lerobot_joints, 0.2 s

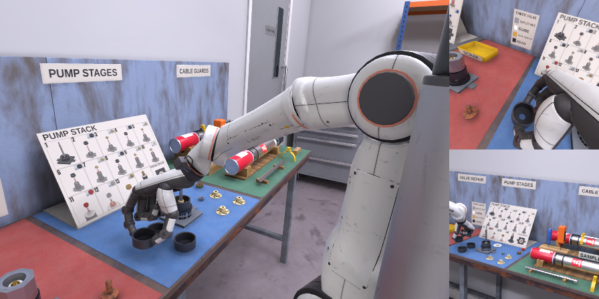R joints 1 -11 129 36 51 -63, 489 155 861, -15 34 -93, 91 41 1, 32, tips 22 30 166, 22 104 167, 9 62 95, -14 58 84, -30 58 76. Torso joints 307. Camera -103 382 1281, 75 -60 -30, -62 -79 3
{"j1.pos": 1.0, "j2.pos": -10.9, "j3.pos": 128.7, "j4.pos": 35.9, "j5.pos": 51.4, "j6.pos": -62.8, "grip.pos": 23, "thumb_x.pos": 22.0, "thumb_y.pos": 30.0, "thumb_z.pos": 165.7, "index_x.pos": 21.8, "index_y.pos": 103.8, "index_z.pos": 167.3, "middle_x.pos": 8.8, "middle_y.pos": 61.9, "middle_z.pos": 94.8, "ring_x.pos": -13.7, "ring_y.pos": 57.8, "ring_z.pos": 84.5, "little_x.pos": -30.3, "little_y.pos": 57.7, "little_z.pos": 76.1, "t1.pos": 307.2}

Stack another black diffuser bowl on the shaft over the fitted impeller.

{"j1.pos": 4.0, "j2.pos": -11.0, "j3.pos": 123.1, "j4.pos": 30.2, "j5.pos": 57.3, "j6.pos": -59.8, "grip.pos": 12, "thumb_x.pos": 22.5, "thumb_y.pos": 39.7, "thumb_z.pos": 164.0, "index_x.pos": 23.5, "index_y.pos": 94.9, "index_z.pos": 165.5, "middle_x.pos": 8.8, "middle_y.pos": 61.9, "middle_z.pos": 90.8, "ring_x.pos": -13.7, "ring_y.pos": 58.8, "ring_z.pos": 80.5, "little_x.pos": -30.3, "little_y.pos": 58.7, "little_z.pos": 73.1, "t1.pos": 307.2}
